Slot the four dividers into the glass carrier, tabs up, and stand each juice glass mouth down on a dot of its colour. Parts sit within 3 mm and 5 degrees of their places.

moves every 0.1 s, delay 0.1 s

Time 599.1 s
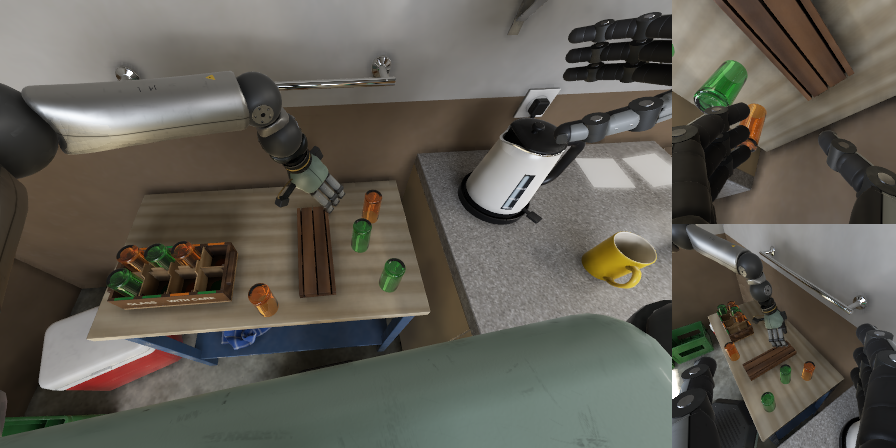C556 R567541321421544543545493589126t500425645i523574647m500574647r477574647e632526209 L497631363526594523424505564065t500542645i523460647m500459647r477460647e417545308

L550505516502500500500e552504511
L550508516e556505508
L548510516502500499500
L542513514
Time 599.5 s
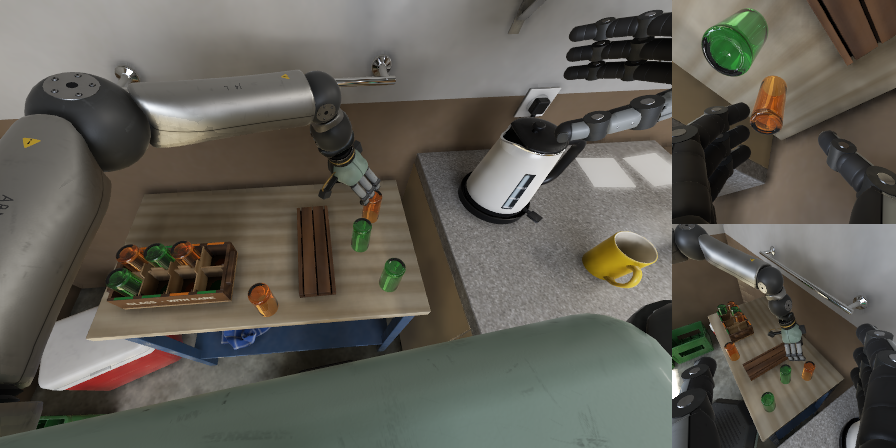C556 R567540321421544543545493589126t500425645i523574647m500574647r477574647e632526209 L518635371526593525424504565065t500542645i523460647m500459647r477460647e441548312

L529516509
L516514504
L505507501
L500501499501500500500
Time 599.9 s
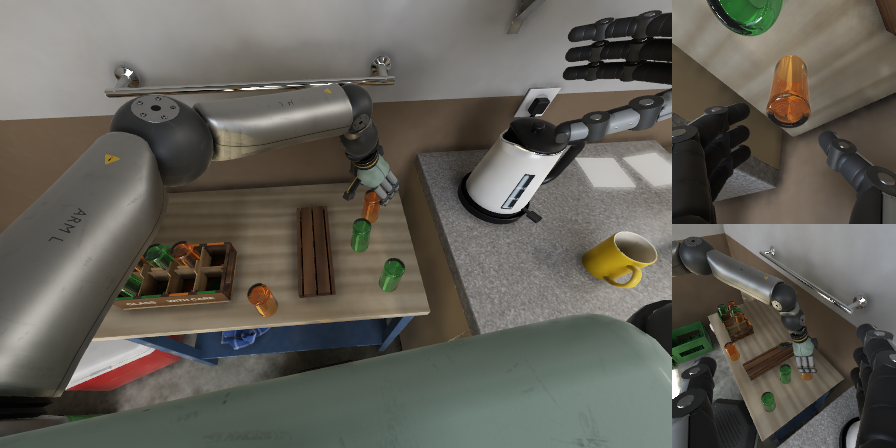C556 R566540321421544543545493589126t500425645i523574647m500574647r477574647e632526209 L527641374527593525424504565065t500542645i523460647m500459647r477460647e452552311

hold
hold
L499499499
hold
